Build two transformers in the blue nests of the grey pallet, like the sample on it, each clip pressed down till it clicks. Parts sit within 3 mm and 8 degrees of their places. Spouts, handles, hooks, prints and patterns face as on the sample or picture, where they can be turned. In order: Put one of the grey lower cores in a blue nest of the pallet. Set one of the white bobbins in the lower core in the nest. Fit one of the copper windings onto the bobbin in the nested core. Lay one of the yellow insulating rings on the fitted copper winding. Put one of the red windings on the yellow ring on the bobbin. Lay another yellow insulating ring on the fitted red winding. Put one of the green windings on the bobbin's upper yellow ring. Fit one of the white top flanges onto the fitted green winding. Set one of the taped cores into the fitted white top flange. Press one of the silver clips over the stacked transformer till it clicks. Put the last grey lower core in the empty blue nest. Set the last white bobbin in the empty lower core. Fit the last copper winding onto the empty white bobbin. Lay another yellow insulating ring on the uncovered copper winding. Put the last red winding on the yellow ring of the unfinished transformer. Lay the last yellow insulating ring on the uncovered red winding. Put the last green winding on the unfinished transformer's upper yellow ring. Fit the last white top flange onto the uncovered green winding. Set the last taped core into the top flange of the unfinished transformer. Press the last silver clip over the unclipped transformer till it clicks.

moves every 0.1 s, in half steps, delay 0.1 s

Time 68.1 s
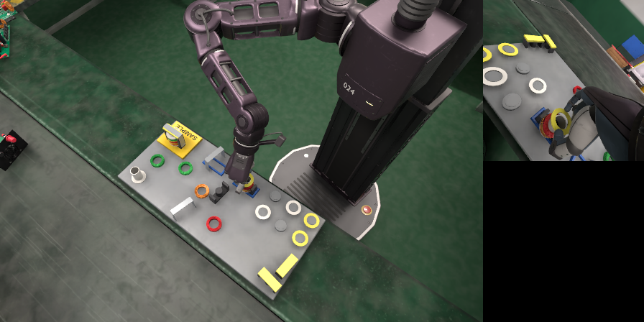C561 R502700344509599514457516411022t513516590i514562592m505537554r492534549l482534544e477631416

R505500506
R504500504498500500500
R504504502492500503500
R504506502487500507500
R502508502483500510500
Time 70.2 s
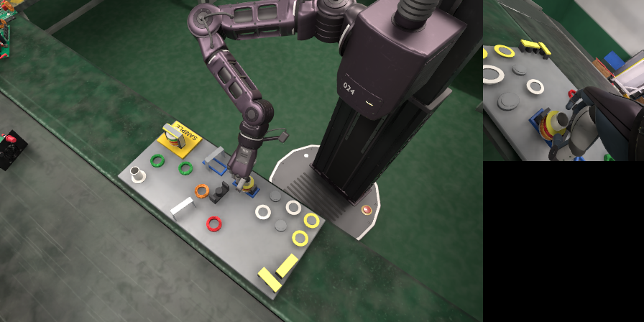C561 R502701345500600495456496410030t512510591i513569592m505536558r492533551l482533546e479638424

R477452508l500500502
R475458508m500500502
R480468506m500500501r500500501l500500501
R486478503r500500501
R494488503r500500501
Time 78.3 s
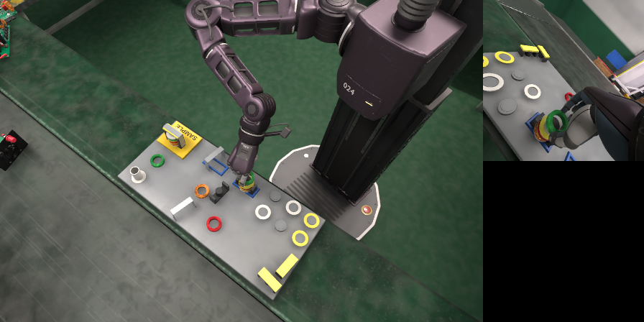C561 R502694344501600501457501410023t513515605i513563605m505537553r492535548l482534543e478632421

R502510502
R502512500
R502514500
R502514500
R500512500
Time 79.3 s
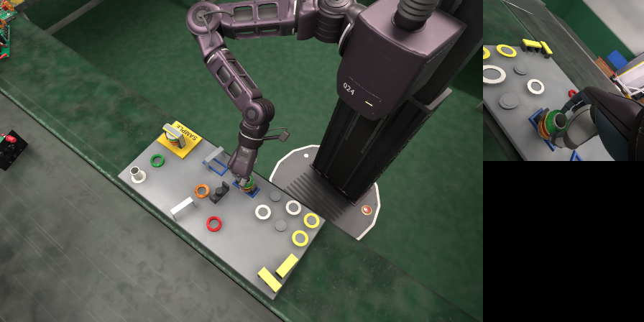C561 R502700345500600500457500410023t513515605i513563605m505537553r492535548l482534543e478636422

hold
R502500500t501508499i500492499
Rt501500500i500499500
R502502500t500498500i500502500
R502498498t500496500i501504500
R504484498t499494500i500506500m500499502r500500502l500500501e498482496
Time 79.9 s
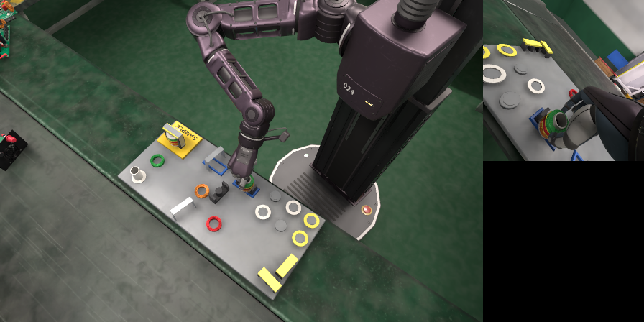C561 R502700345500600500457500410026t513513605i513565606m505537553r492535548l482534543e478636422

R505468493m500500505r500498503l500500503
R512458483i499502500m500500506r500499505l500499502
R517454472t500499500m500500505r500500503l501499504
R517462470m500500505r500500502
R514476477t500501500r500500502l501499503
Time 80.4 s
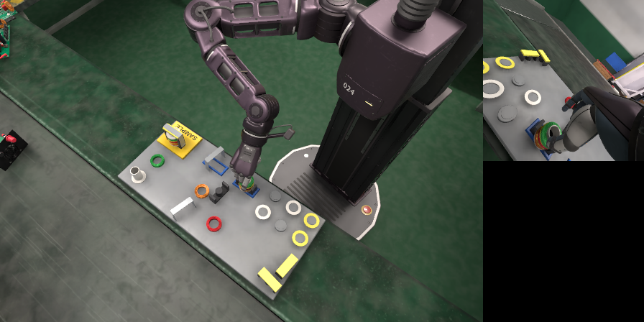C561 R504692341500600500457499410033t513508605i513570606m505537559r492534552l482533547e477631418

R509488487
Rm500500501r500500502
Rl500500501
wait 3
Rt500499500i500501500
Rt500495500i500506500
Rt500489500i500512500
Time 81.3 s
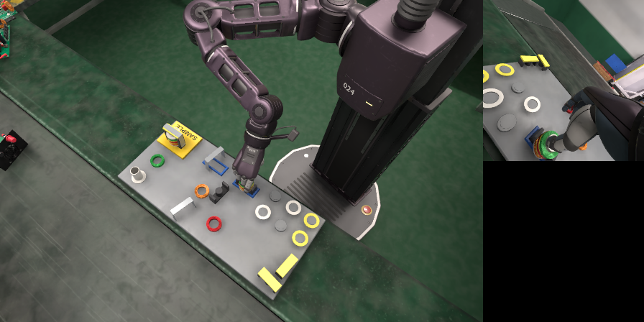C561 R505690339500600500457500410033t513509605i513570606m505537562r492533555l482532550e477629414

Rt500484499i500516498
Rt500486499i500513498
hold
hold
Rt500499500
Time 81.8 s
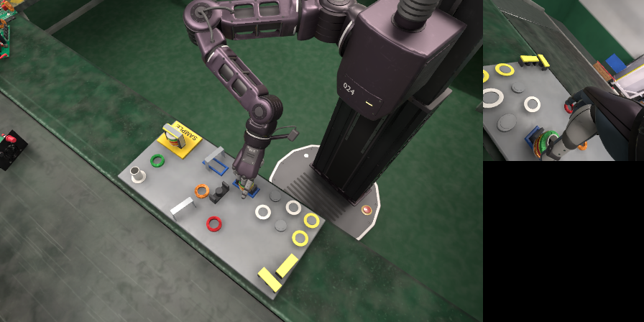C561 R505690339500600500457500410060t513490604i513589604m505537562r492533555l482532550e477629414

hold
R504494498t500508500i500491501
R505484493500498500500t500513495i500488497
R512492481500490500500t500512494i500485490
R521514464500482502500i500489487
R528538453502474502500i500497494
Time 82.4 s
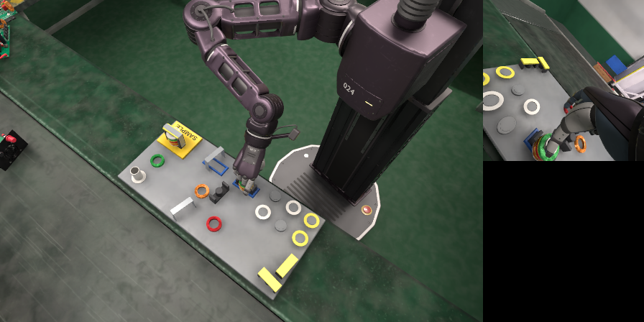C561 R506688337500600500460500408039t513505603i513575601m505537562r492533555l482532550e477628413

R529552449500470500500i500499496
R528554455500470500500t499495489i500499498
R523552466500474500500t499498491
R514542477500482500500t500503493
R507532489t500502499i500498499
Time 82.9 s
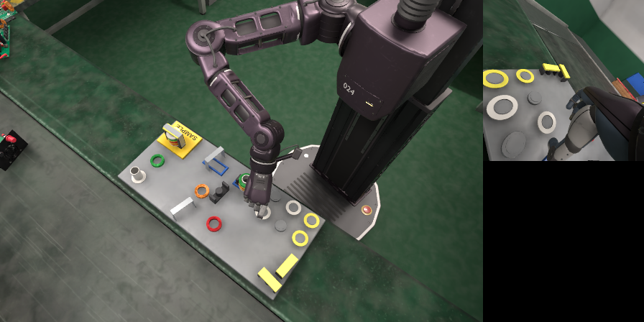C561 R513700326499600501483501401035t513505596i513569591m505537562r492533555l482532550e479634401

R504520498t500505500i500495499m500500499r500500499l500501499
Rt500502498i500501500m500499500r500500501l500501500
R502502500t500500498m500500501r500500501
Rt499500497m500500501l500500501
Rt500500498
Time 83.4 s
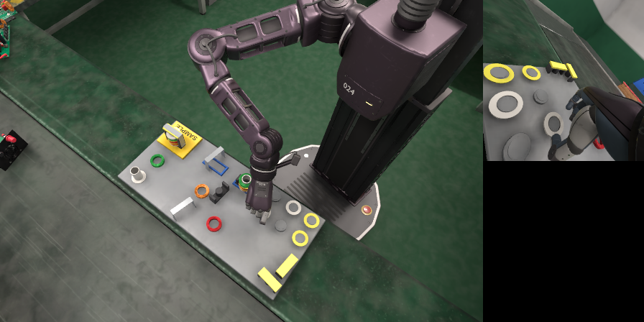C561 R513705325499600500487500401031t513509593i513569591m505536562r492533555l482533550e480637400

R502506498
R502516498500498500500
R502524498
R502526500
R502522500
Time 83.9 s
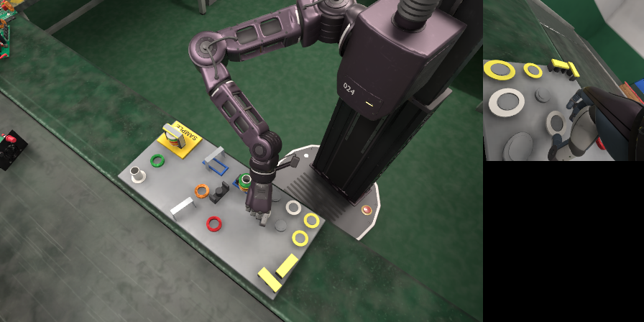C561 R513708324500600500487500401031t513509591i513570591m505537563r492533556l482533550e480639399

R502512500
R502506500
R502502500
hold
hold
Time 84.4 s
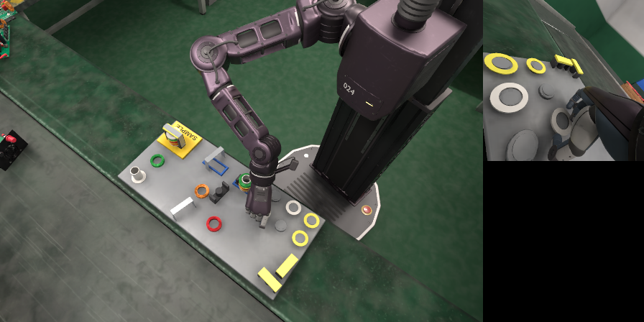C561 R513711324500600500487500401031t513509591i513570591m505537563r492533556l482533550e481642399

Rt500505500i500495501
hold
Ri501495500
Rt501504500i501495500
Ri501495500
Rt501500500i500499500
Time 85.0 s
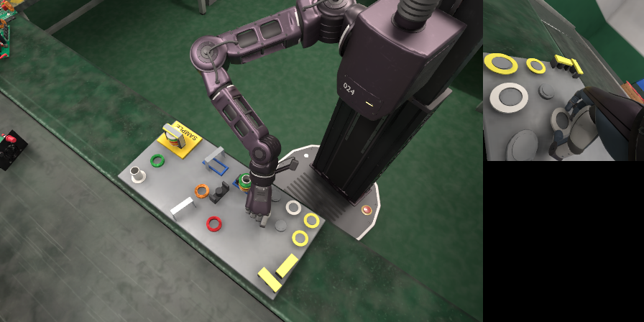C561 R513711324499600500487500401023t513515591i514563592m505537563r492533556l482533550e481642399

Rt500500499i500498499m500500499r500500499l500500499
Rt499503499i500496498m500500497r500500497l500500498
Rl501500498
Rt500504499i501495499m500500497r500500497l501500498
Rm500500497l501500498
Rr500500498l500500498
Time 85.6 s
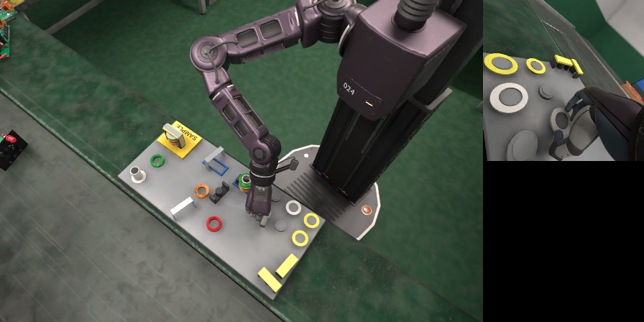C561 R513711324499600500487500401022t513515591i514562591m505537560r492533553l482533548e481642399

Rt500504499m500500497r500500498l500500498
R502498500r500500498l500500498
R502490500
R502480500500502500500m500501498r500501499l500501499
R500468500502504498500
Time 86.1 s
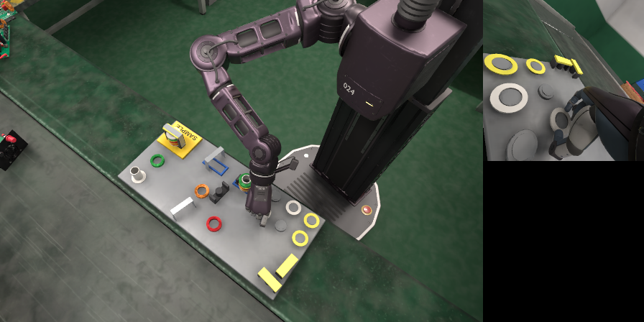C561 R513710324499600500487500401022t513515591i514562591m505537556r492533550l482533545e481641399

R493458511506510497500
R483448528512520495500e488450521
R472448547515528493500r500501499l500500499e487446535
R464454562517532490500
R462466566517530490500
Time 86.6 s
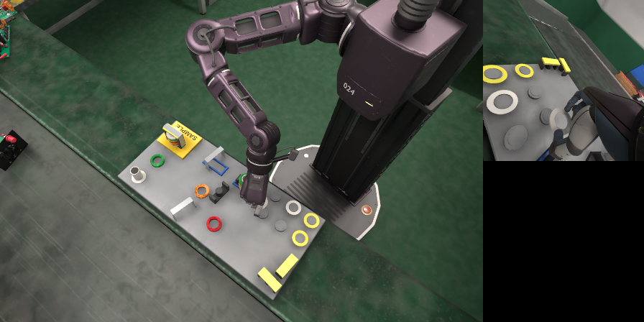C561 R510700330504600507474508404022t513515591i514562592m505538554r492534549l482534544e479632403

R464478562515528491500
R472494547511520493500
R486510525506510495500
R497518508
R500512500502500500500
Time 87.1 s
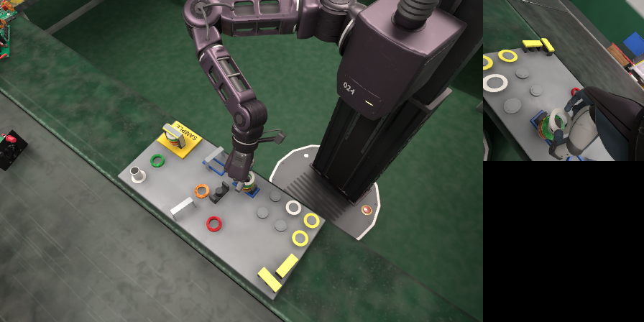C561 R502696344514598515457520412022t513515591i514562592m505538554r492535548l482534544e477627416

hold
hold
hold
R500500500495500494500
R500502502493500489500
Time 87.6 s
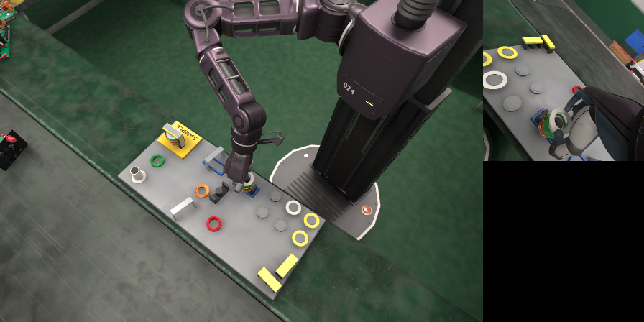C561 R502697344514598516457521412022t513515591i514562592m505538554r492535548l482534544e477628415

R500506502495500490500
R500508500
R502508498500500498500
R504506500
R504504504
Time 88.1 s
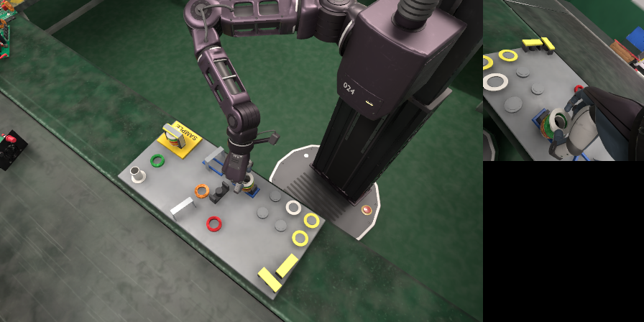C561 R502699344520597513458520412022t513515591i514562592m505538554r492535548l482534544e477630418

R505502506
R505500506
R504502504498500502500
R502504504492500505500
R502506502487500507500
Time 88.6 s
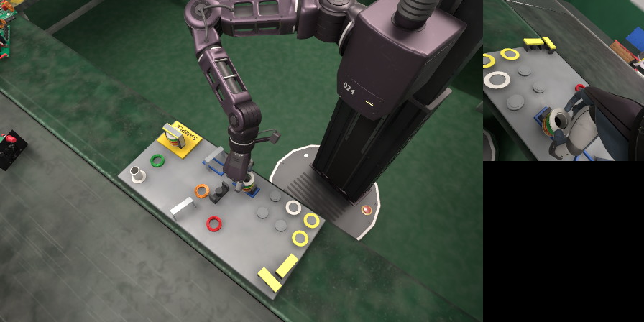C561 R502700345519597512458519411022t513515591i514562592m505538554r492535548l482534544e477630419

R502506502477500510500
R502506500471500513500
R502504500479500510500
R502502500490500505500
hold
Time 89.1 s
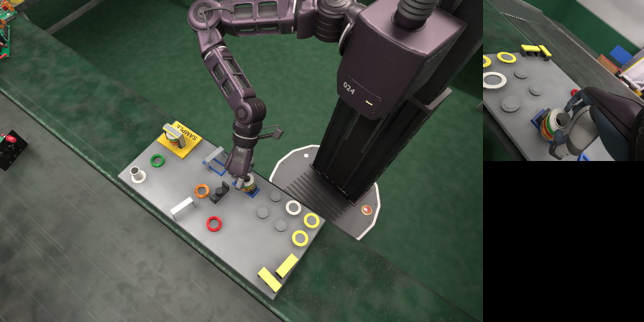C561 R502701345511599495457500410022t513515591i514562592m505538554r492535548l482534544e479636426

hold
Rt500503499i500496499
R502500500t500501500i500499500
Rt500499500i500501500
R502498500t500496500i500503500
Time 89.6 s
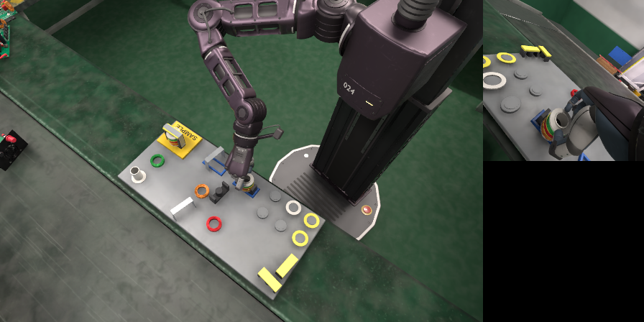C561 R502701345511599494457499410022t513515591i514562592m505538554r492535548l482534544e479637427

R502488498t498494500i499506500
R502474496i499506500m500499504r500500502l500499503
R503456492t500497500m500500505r500500503e496470496
R507444485t501499500m500500505r500499503e495458486
R508434479m500500504r500500502l500500501e496456480
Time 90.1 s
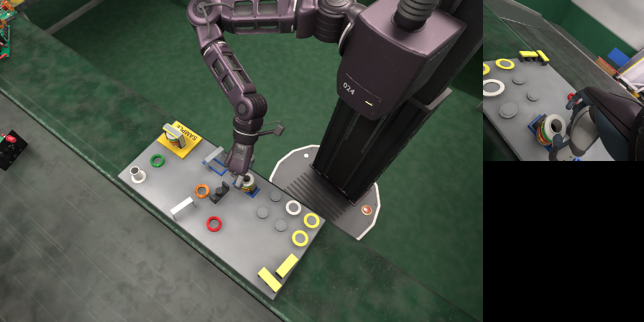C561 R502695344511599494457499410031t512509591i513569592m505537558r492535551l482533546e478634426

R508430475m500499503r500500502l500500501
R506434477l500500501
R506446481m500500501r500500502l500500501
R505460485r500499503l501500503
R503474490
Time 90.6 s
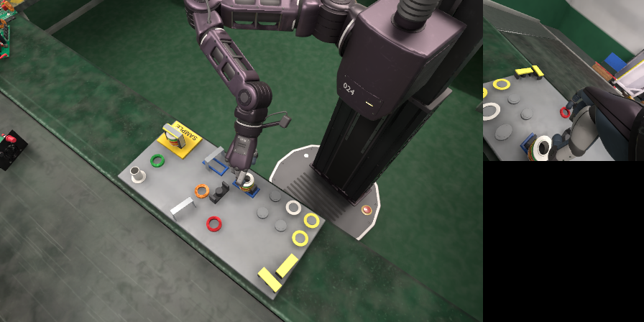C561 R503679338511599494457499410031t513509591i513569592m505537562r492534554l482533548e478624422

R503488494
hold
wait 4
Rt501499503i500502504
Rt502494509i499509510
Rt501487512i500515512
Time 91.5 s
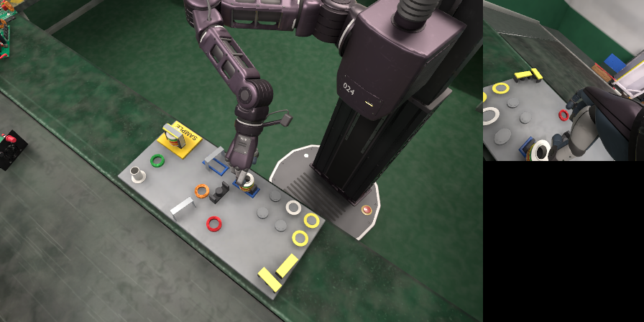C561 R504677337511599494457499410032t513509592i513570593m505537562r492534556l482533550e478622421

Rt499483509i500513508
Rt500488504i501509502
Rt499494500
Rt499498499
Ri500501500
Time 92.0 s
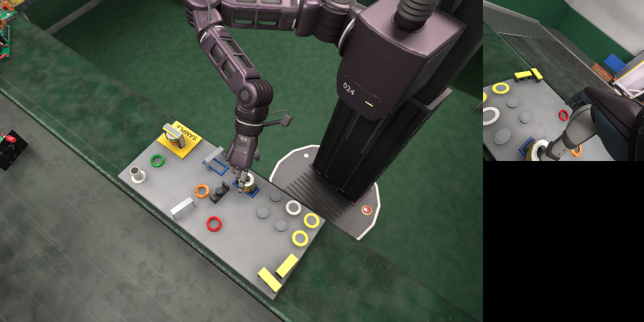C561 R504677337511599494457499410059t514491604i513588604m505537562r492534556l482533550e478622421

hold
R504500500502500498500t500499500
R508500499502500496500
R514502499503500492500
R524506500505502485500e501494490
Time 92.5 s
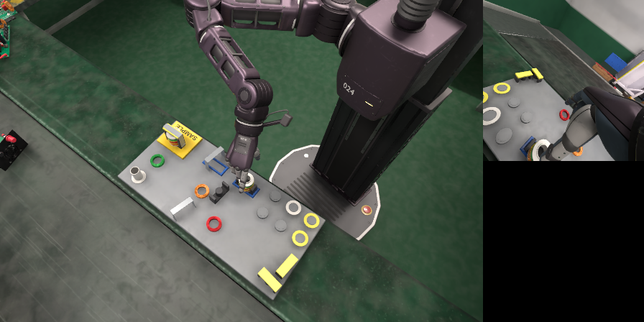C561 R504677337512599495457500410061t513489603i513588604m505537562r492534556l482533550e478622420

R530506499506502479500e499492492
R536506499507502473500e501494488
R544506498511504467500e500496484
R550504495513506463500e498496484
R556498495512508459500e500494482
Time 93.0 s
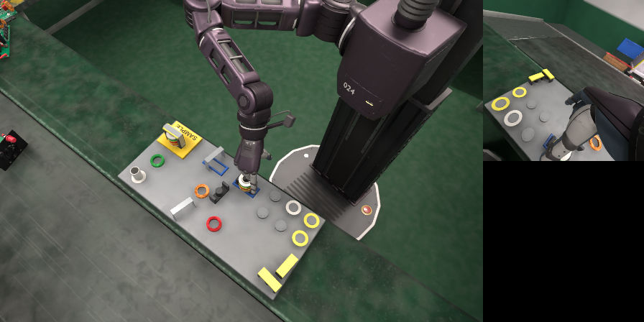C561 R513679338532595500457515411061t513489603i513588604m505537562r492534556l482533550e478620417

R560492492512510453500e502492480
R561486488513514449500e502490478
R563478484515518446500e502490476
R562472478517522442500e503490472
R559466470518526440500e505490467
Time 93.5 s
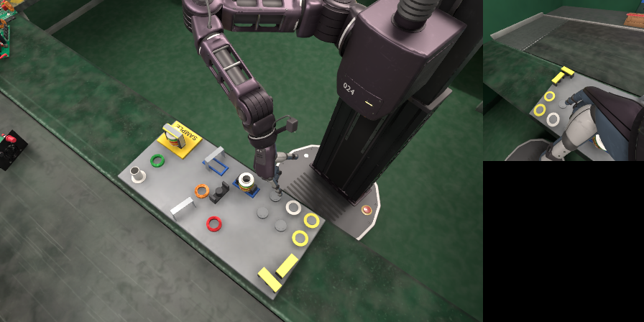C561 R528676335569573504460543419061t513489603i513588604m505537562r492534556l482533550e478618411

R553460463518530438500e505486469
R546454453520536438500e505488469
R535452444520542438500e507490467
R526450435522546438500e509488465
R511454427524552437500e511484465
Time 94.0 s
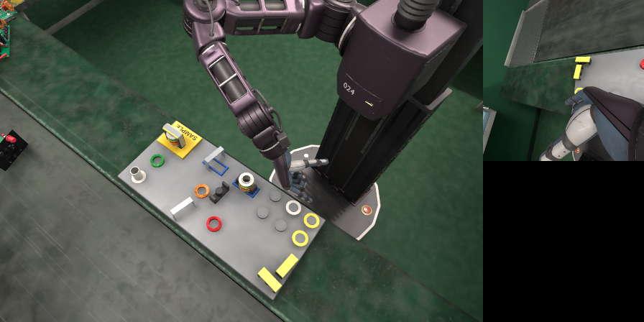C561 R542663324596526487472574439061t513489603i513588604m505537562r492534556l482533550e479615402

R496460420526556439500e511486465
R480466418527562443500e513486465
R468476417529566445500e513486467
R456488418531568449500e516486462
R446502421533570451500e517484464
